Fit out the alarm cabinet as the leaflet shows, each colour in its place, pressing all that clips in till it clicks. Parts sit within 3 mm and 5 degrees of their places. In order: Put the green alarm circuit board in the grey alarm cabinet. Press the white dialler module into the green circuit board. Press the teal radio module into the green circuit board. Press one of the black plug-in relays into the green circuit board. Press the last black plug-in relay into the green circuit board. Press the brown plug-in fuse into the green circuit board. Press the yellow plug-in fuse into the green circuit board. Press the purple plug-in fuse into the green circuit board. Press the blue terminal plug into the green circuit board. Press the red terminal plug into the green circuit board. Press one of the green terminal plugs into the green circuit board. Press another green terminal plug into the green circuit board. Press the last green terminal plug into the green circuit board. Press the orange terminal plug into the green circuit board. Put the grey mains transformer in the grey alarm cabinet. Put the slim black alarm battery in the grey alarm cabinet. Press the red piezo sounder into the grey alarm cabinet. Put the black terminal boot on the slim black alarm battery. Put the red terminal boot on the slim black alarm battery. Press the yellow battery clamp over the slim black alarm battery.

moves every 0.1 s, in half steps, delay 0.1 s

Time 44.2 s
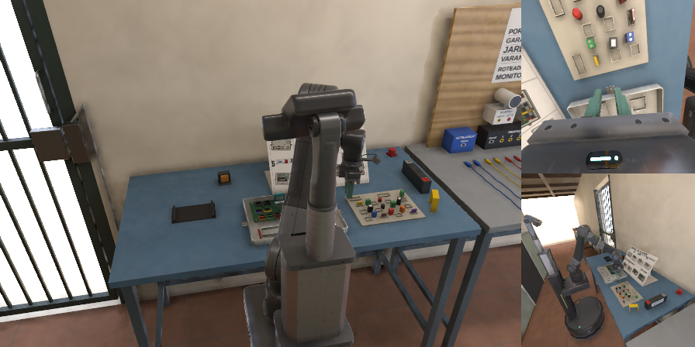C532 R580721558500600500499500400024e538604500

R575514485500506498500
R547522489
R524522495500502500500
R509516498
R500508498
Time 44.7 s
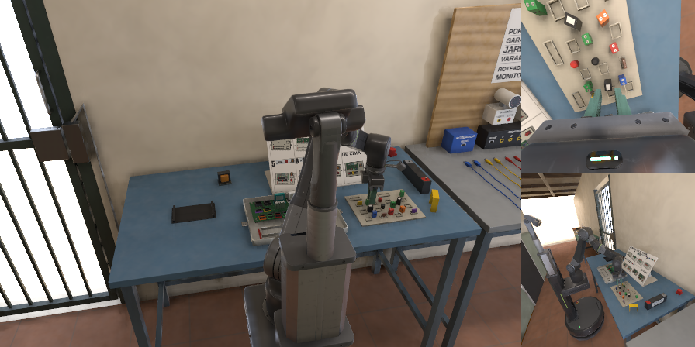C532 R599726555499600500495500400024e548609503

hold
hold
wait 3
R496498499
hold
R496498497
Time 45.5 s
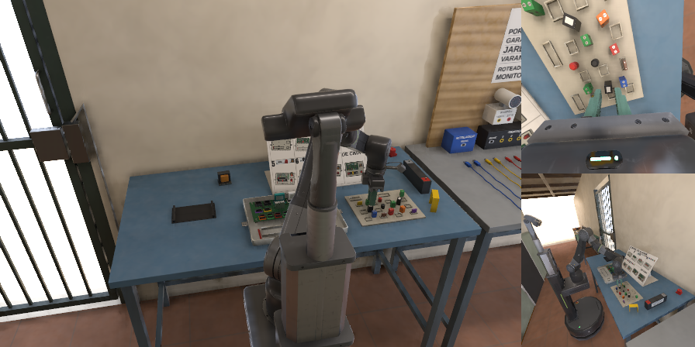C532 R599727555500600500495500400024e549610504

hold
hold
R498506498500498498500
R500516498
R500524498498498500500
R498528500
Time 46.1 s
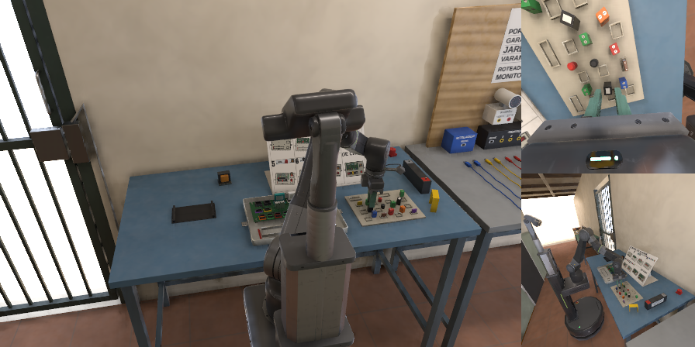C532 R599730555500600500496500400024e549610504

R498522500
R498514498
hold
R498500498
hold
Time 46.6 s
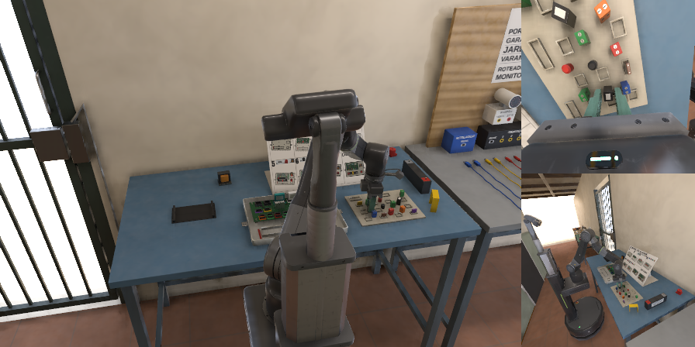C532 R598734555500600499496499400024e550613507

hold
R498498498500500500476
hold
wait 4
R498494500
R498486500
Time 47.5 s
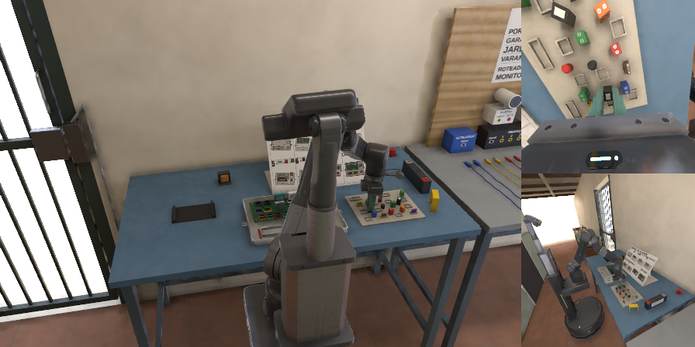C532 R598734555500600499496499400015e550613507

R490466500
R475440501502498500500
R446434503500496500500
R411444508500496500500
R383462513500494500500
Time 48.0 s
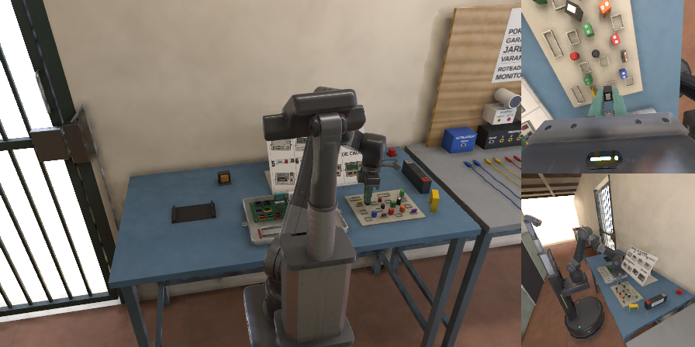C532 R592723556500600500497500400015e544607501

R372480515500492500500
R370494514500492502500
R370498514500494502500
R370498514500494500500
R369500514500492500500
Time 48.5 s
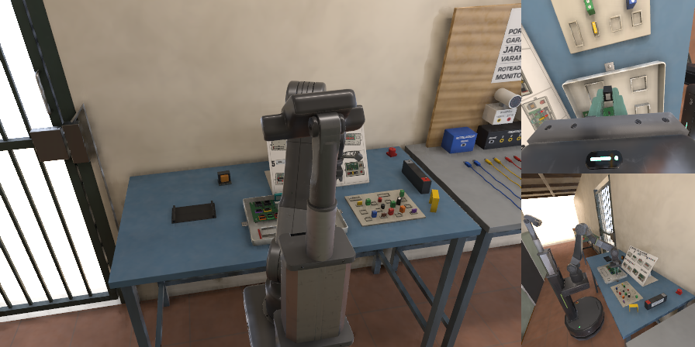C532 R558718560501600500504500400015e526600496

R369500514500492502500
R370500516502494502500
R370500514502494502500
R372502515500492502500
R376506515500492502500
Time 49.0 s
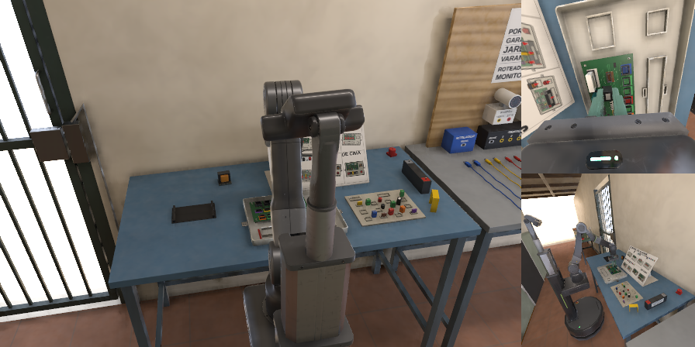C532 R522718564501600500511500401015e511599495

R385512515500494502500
R406522511500496502500
R433534507
R462534505502498500500
R485524501
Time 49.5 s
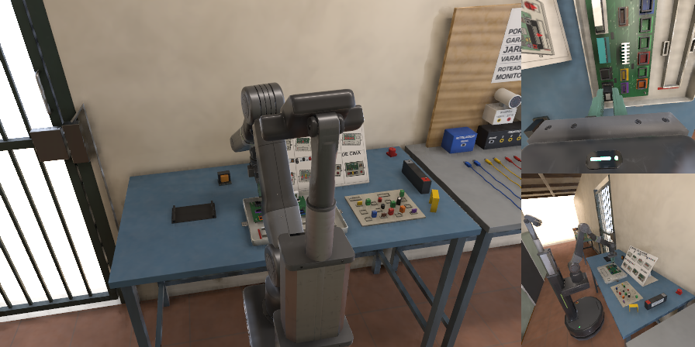C532 R494723568501600499515499401015e499603499

R498512498
hold
hold
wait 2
R502498500
R504498499
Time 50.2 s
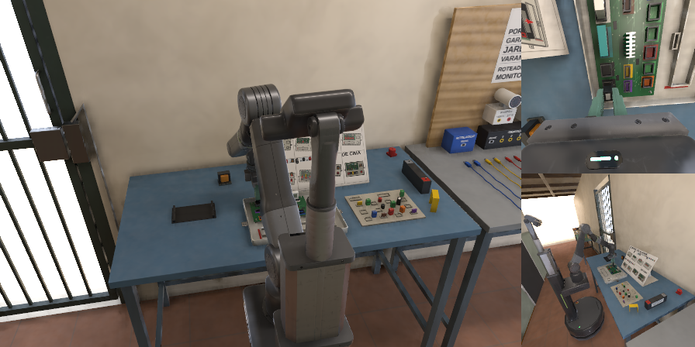C532 R492727568501600500516500401015e497604501

hold
hold
hold
R500506500
R500514500500500502500
R500516498
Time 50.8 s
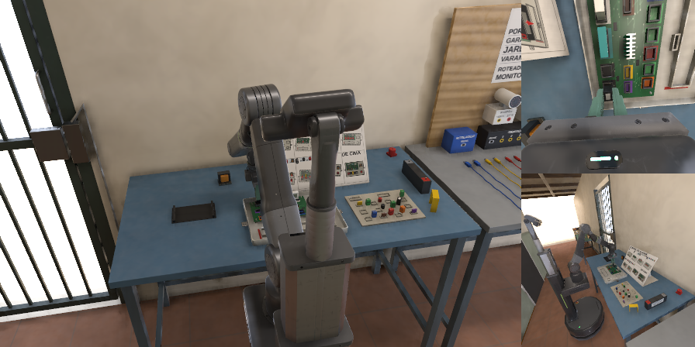C532 R492727568501600500516500401015e497604502

R500516498
R500516498
R502516500
R502516500
R500518500
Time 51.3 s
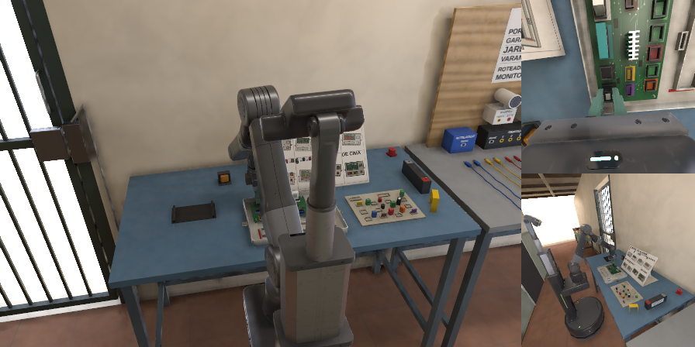C532 R492731568500600499516499401015e497606504

hold
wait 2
R502508500
R502504500
R502500500
R502496500
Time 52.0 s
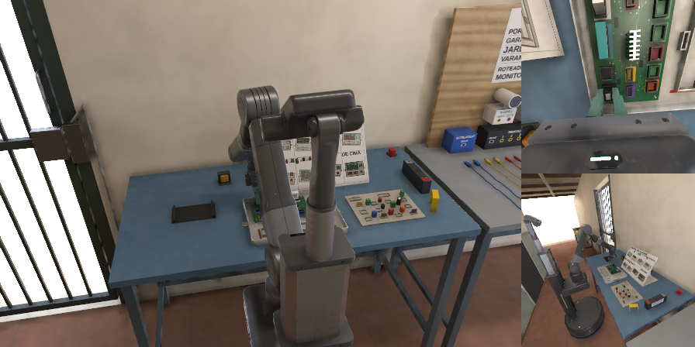C532 R492732568500600499516499401015e497606505

hold
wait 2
R502496500502500500514
R502496500502500500512
hold
R500498498
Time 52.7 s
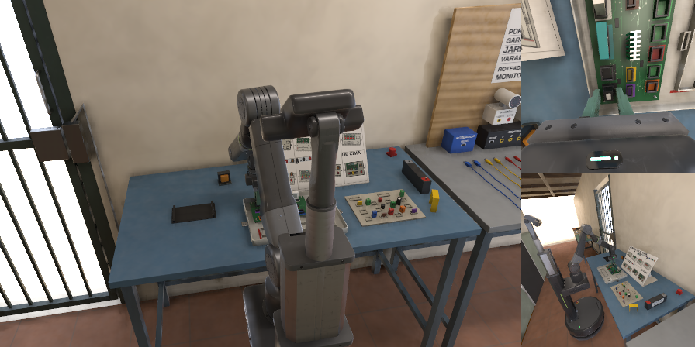C532 R492732568500600500516500401029e497606505

R500494498
R500488498
R505476497500502500500
R513458497500506500500
R537452497500518500500
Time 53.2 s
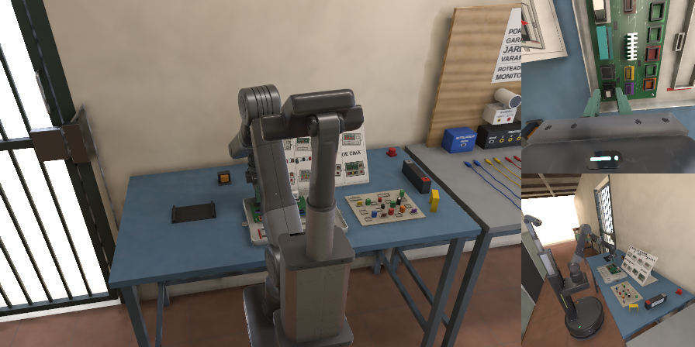C532 R493728568500600500515500401027e498605503

R570462498500534500500
R598476498500546500500
R615488495500554498500
R621494496500558498500
R623496497500558500500
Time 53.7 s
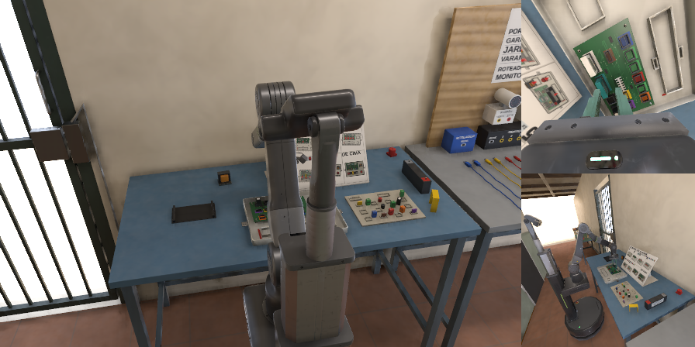C532 R517720568500600500475500403027e508601498

R626498495500558500500
R624500495500558498500
R623500497500558498500
R623500497500558498500
R623500497498560498500
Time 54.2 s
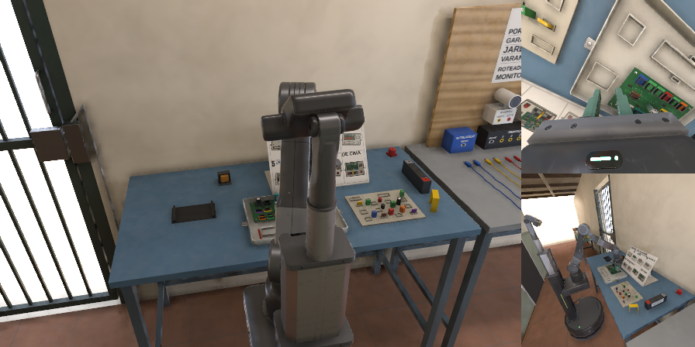C532 R552720567500600500427500431027e523602500

R623498497498560498500
R622498494500558498500
R622498494500558498500
R621500496500558500500
R621500496500558498500
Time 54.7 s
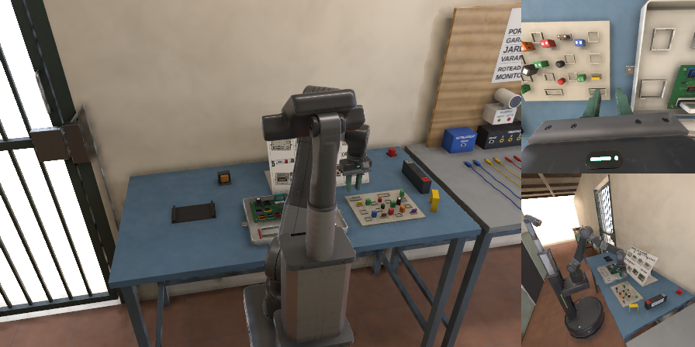C532 R586720566500600500402500482027e539608505

R621500496500556498500
R617500496500556498500
R611504496500554498500
R599508496500548498500
R576516497500536498500
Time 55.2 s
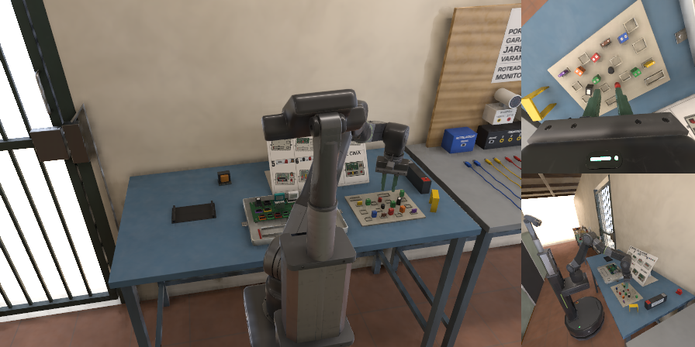C532 R619721566500600499406500535027e557618510

R549524498500524500500
R527524497500514500500
R509518498
R498508498
hold
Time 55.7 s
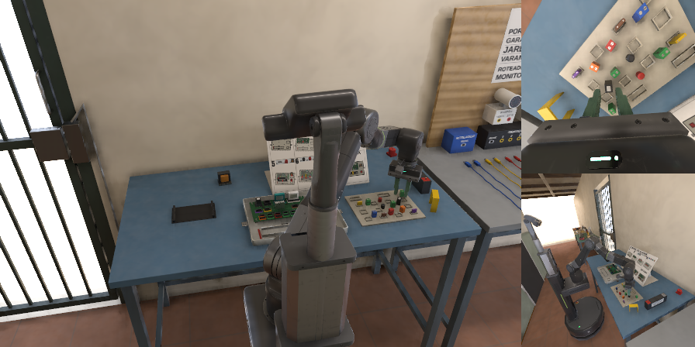C532 R629727565499600499414500550027e566626513

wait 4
R496498497
hold
hold
hold
R498506498
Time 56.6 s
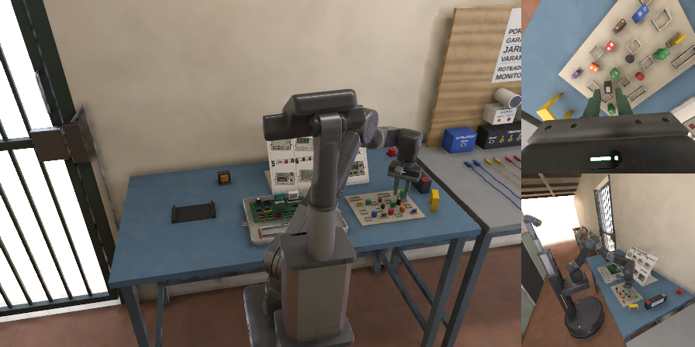C532 R629727565500600499413500550027e566626513

R498514498502498498500
R498524498
R498526500
R498522498
R498514498
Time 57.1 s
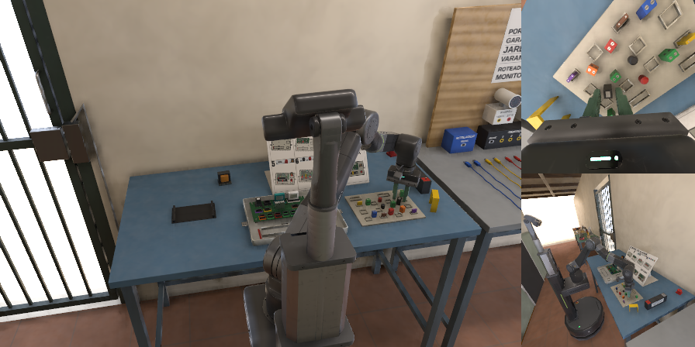C532 R629733565500600500413500549027e567627514

hold
hold
hold
R498498498500500500473
hold
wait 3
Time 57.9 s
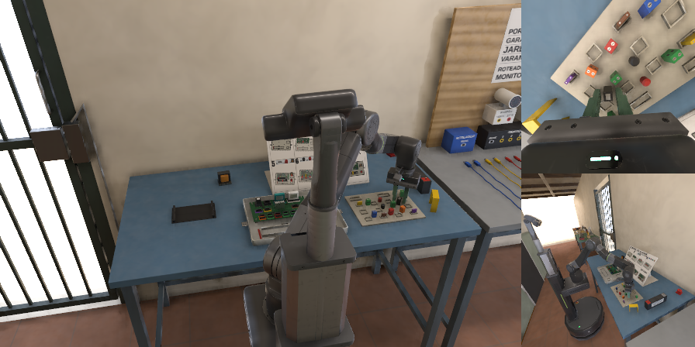C532 R629734565500600500413500549027e567628514

hold
R498494500
R498486500
R492466498
R484440497500502500500
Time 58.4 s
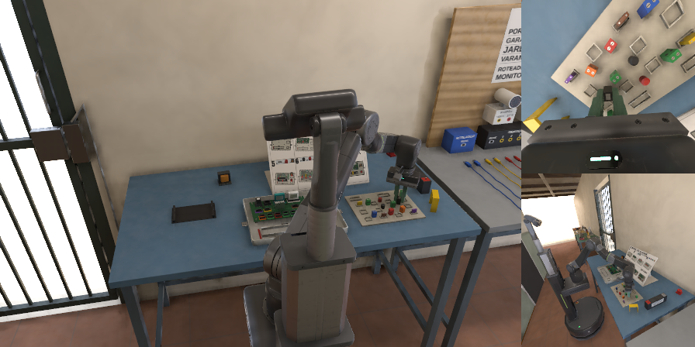C532 R629733565500600500413500549015e567628514

R457426499500508500500
R420428500500516500500
R394446501500522500500
R379470502500524500500
R375488503500524500500
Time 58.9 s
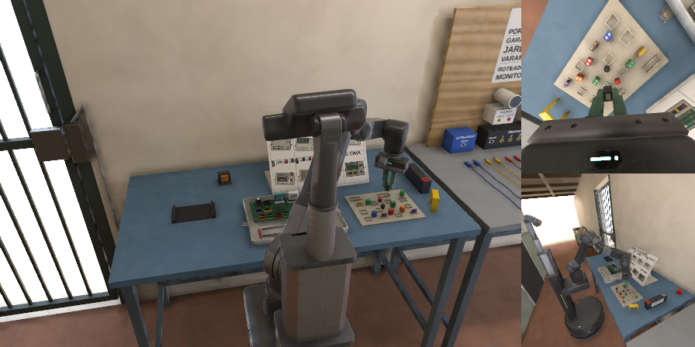C532 R613717566501600500419500559015e554615508

R373494502500524502500
R371496502500526502500
R371498502502526500500
R371498502502526500500
R373498501500526502500
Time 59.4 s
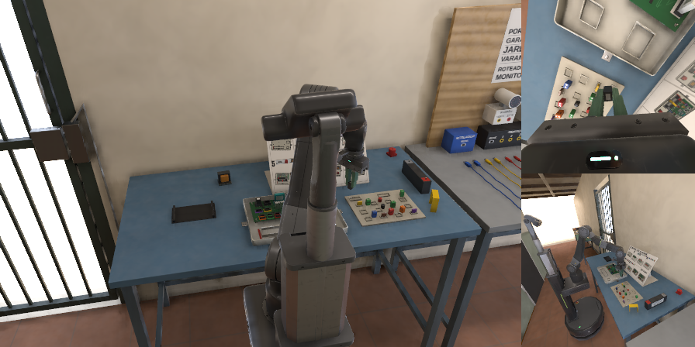C532 R577715567501600500436500577015e535605502

R373498502500524502500
R373498502500524502500
R371498502500526502500
R371498502502526500500
R373500502502524500500
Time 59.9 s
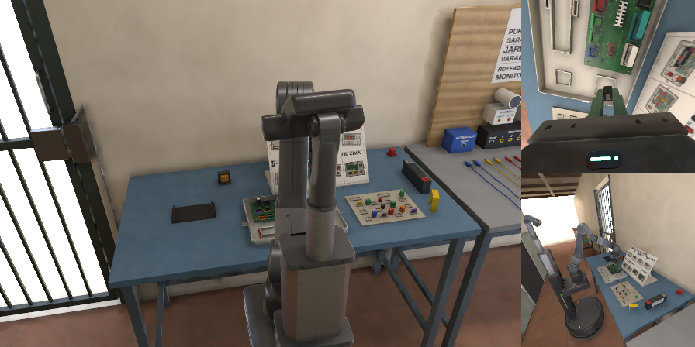C532 R542715568501600500457501590015e519601498

R377502503500524502500
R383510503500524502500
R391522502502522502500
R416534501502518502500
R449544502500510502500
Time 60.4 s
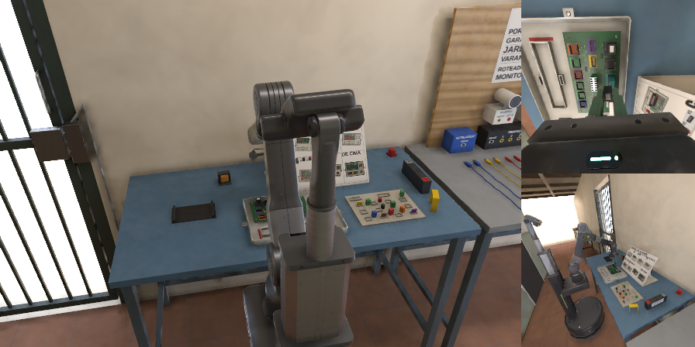C532 R508718569501600500478500598015e506601497

R475540501500504502500
R492526500
R498512498
hold
hold
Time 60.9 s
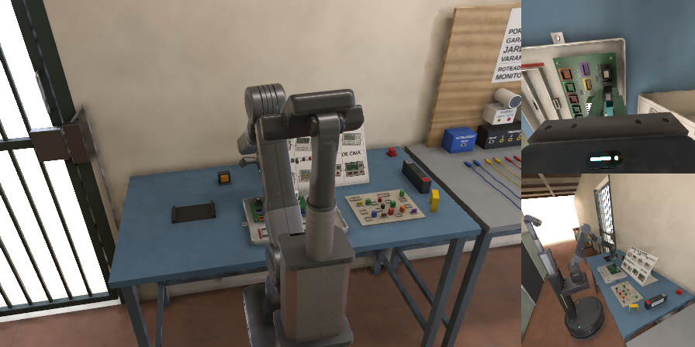C532 R501727569500600500483500599015e502604502

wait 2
R502498500
R504498501
R502500498
hold
R500498498
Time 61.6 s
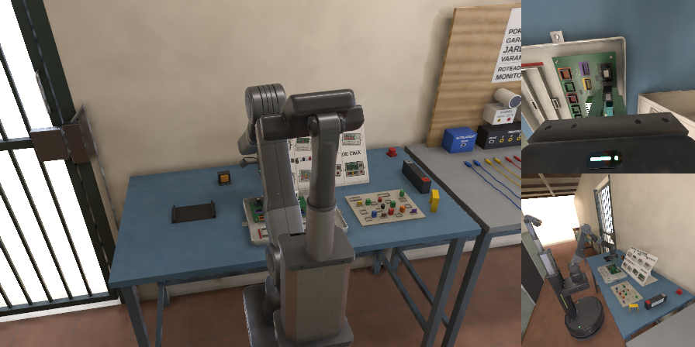C532 R501727569500600500483500599015e502604503

hold
R500500498
R500506498500502500500
R500512498
R500516498
R498516498
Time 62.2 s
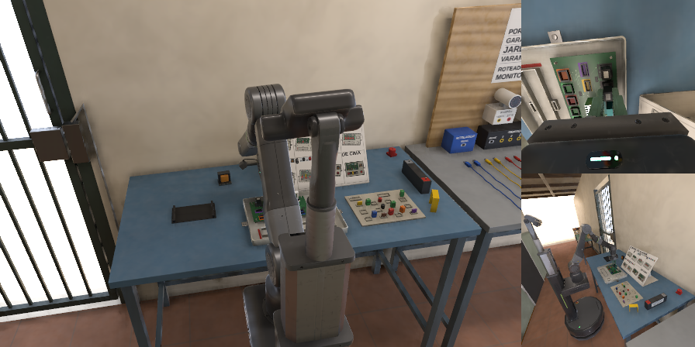C532 R501729570500600500484500599015e501605504

R498514498
R500516498
R502518498
R502518498
hold
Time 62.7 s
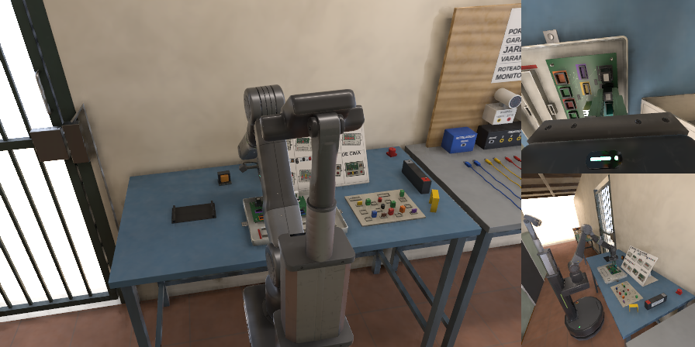C532 R501732569500600500484500599015e501606506

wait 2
R500508498
R500504498
R500498498
R502496498
R502494498
hold
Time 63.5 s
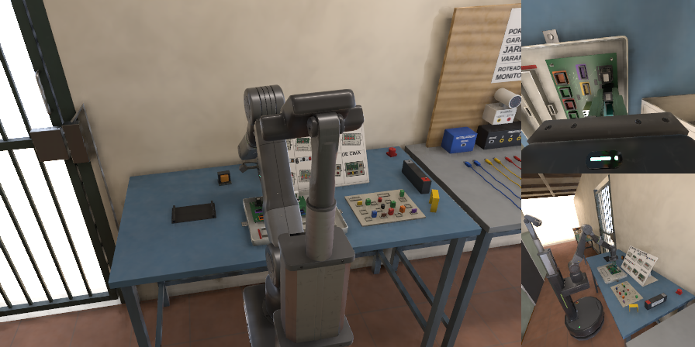C532 R501732569500600500484500599015e501606506

hold
R500494498500500498514
R500494498500500498507
hold
hold
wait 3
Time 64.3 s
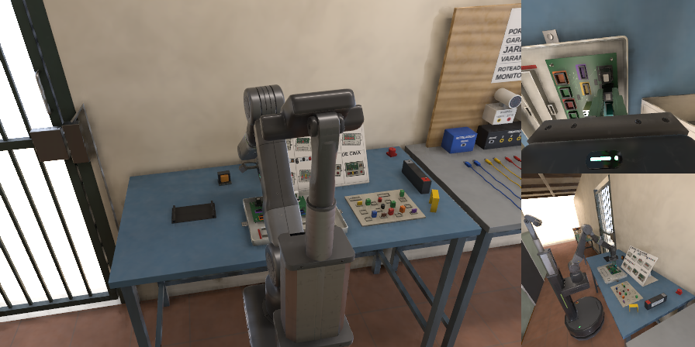C532 R501732569500600500484500599015e501606505

hold
R502496498
R500492500
R505476497
R513456495
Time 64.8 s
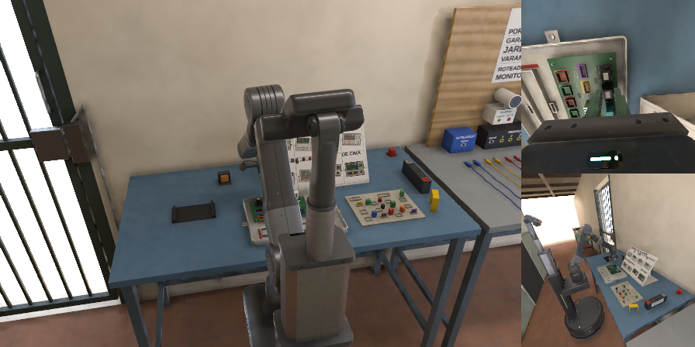C532 R501730570500600500484500599022e501605505

R539450490
R573458482
R601472478500502500500
R614486472
R618494471
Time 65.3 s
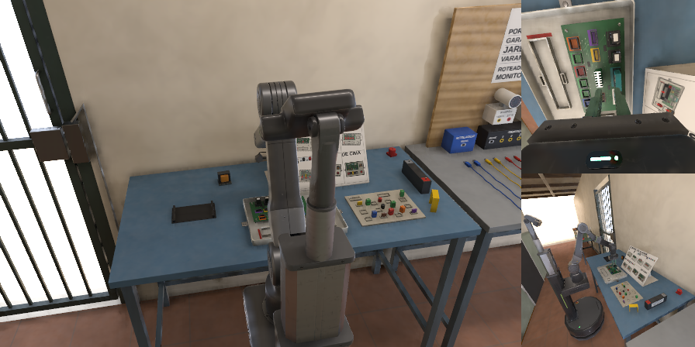C532 R519719565500600500485500599022e509600497

R620496472
R620498472500502500500
R620500472
R620500472
R620500472
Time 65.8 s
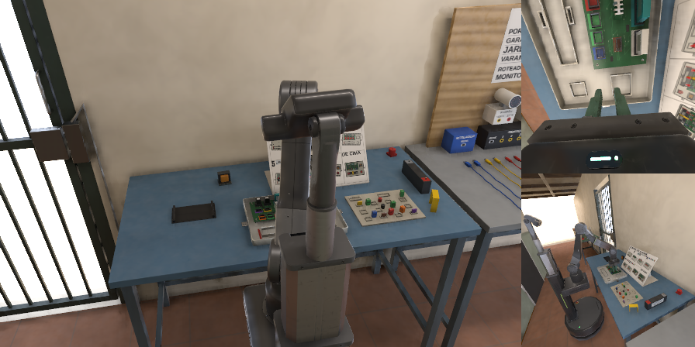C532 R553719558499600500486500599022e523599494

R620500472500502498500
R620500474
R620500474
R618502473
R612506474498502498500
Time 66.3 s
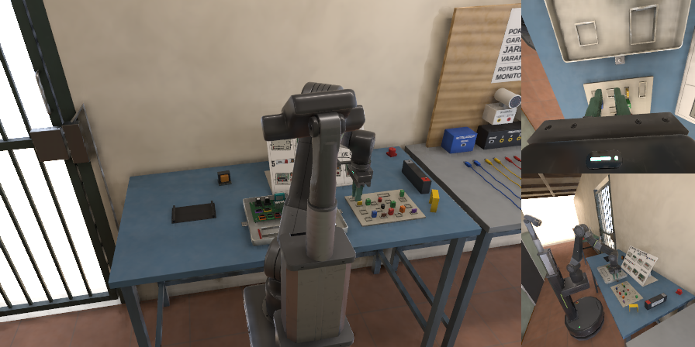C532 R586719550499600501487499599022e538602495

R603512476
R582522480
R554534487
R528532493
R509520498
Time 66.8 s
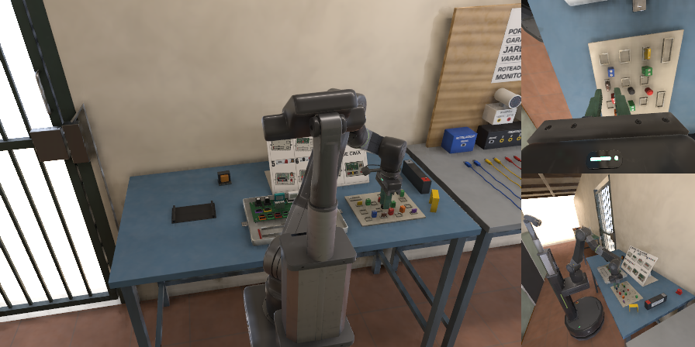C532 R609726545500600500488500599022e552608499

R500508498
hold
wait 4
R496498497
hold
R496498499
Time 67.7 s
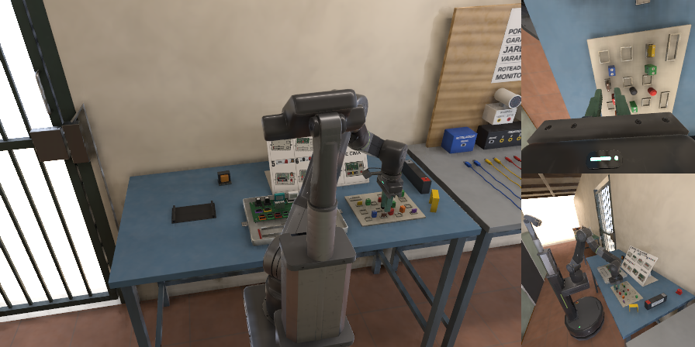C532 R609727545500600500488500599022e554610500

hold
hold
R498508498502498500500
R498518498502496500500
R500526498500494500500
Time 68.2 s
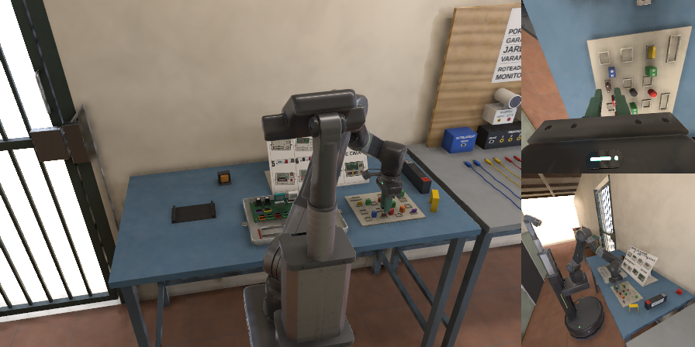C532 R609729545500600500486500599022e554610500

R500528498
R498524498500498500500
R498516500
hold
hold
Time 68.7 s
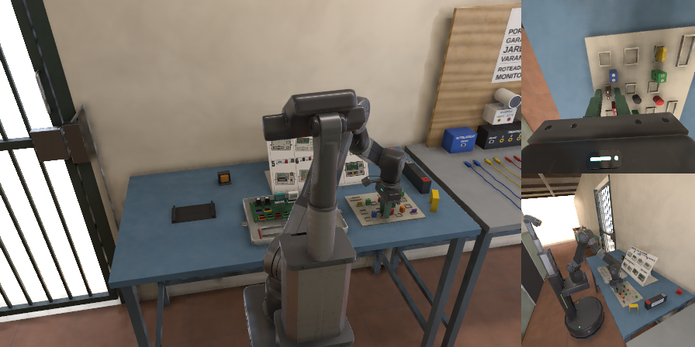C532 R609735545500600500484500599022e557613503

hold
R498498498500500500478
hold
hold
hold
hold
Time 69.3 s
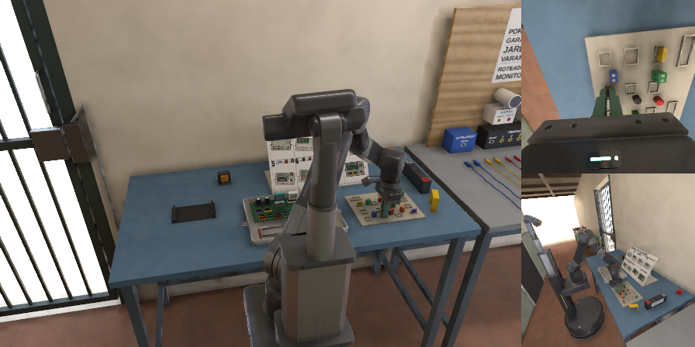C532 R609735545500600500484500599004e557613503

hold
R498496498
R498490498
R492472500
R479450504
R451442508
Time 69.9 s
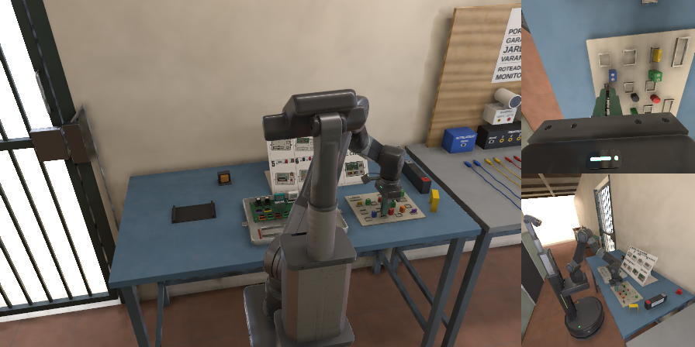C532 R608731546500600500484500599004e555611502

R417452516
R396466521
R385482523
R383492525
R381498524
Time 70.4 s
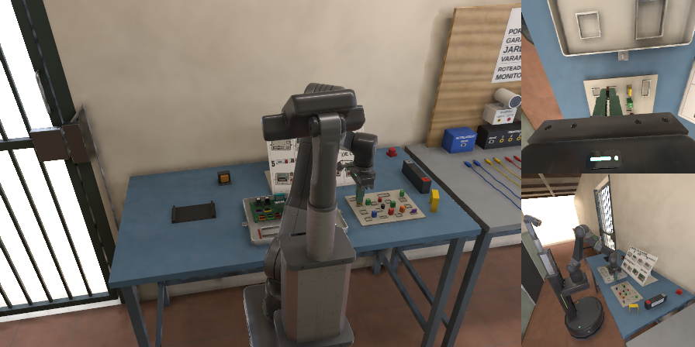C532 R582722551500600500484500599004e540603497

R381498524
R381498524
R383500525
R385502525
R391504525
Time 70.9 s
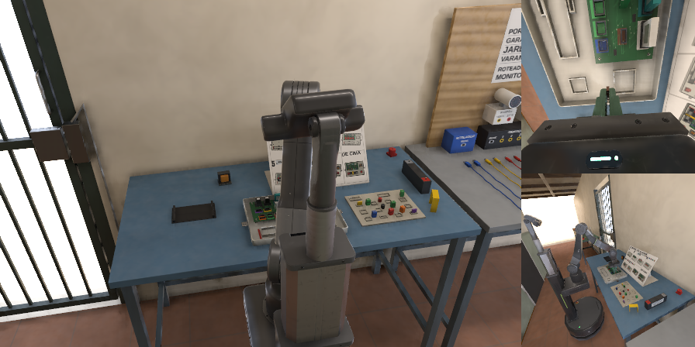C532 R550722558500600500484500599004e524600496

R402510521
R423518515
R449526510
R473526505
R489516502
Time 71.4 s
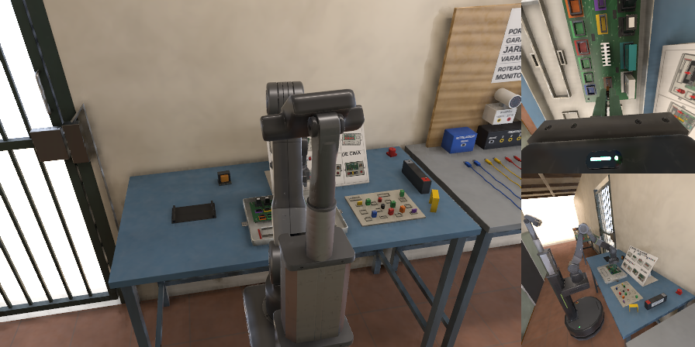C532 R529726563500600500484500599004e514601499

R498508500
hold
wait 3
R500498498
R502498498
hold
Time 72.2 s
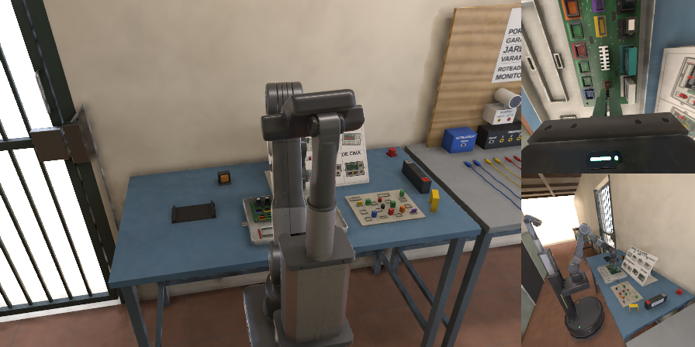C532 R528728563500600500484500599004e514602501

hold
hold
R498508498
R498516498
R498518498
R498516498
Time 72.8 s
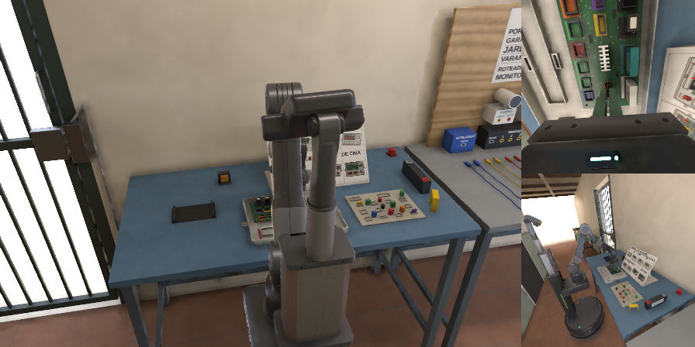C532 R528731563500600500484500599004e514603503

R500514498
R500510498
hold
R500508498
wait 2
R500502498
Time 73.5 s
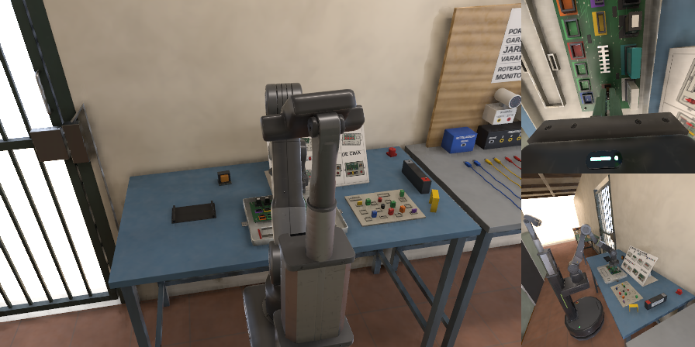C532 R528733563500600500484500599004e514604504

R500498498
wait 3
R500498498500500500515
R500498498500500500512
hold
hold
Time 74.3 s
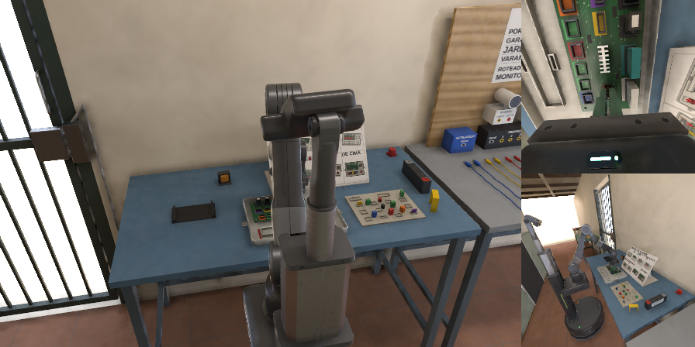C532 R528733563500600500484500599005e514604504

hold
hold
R498494498
R498490498
R504480499
R515466499
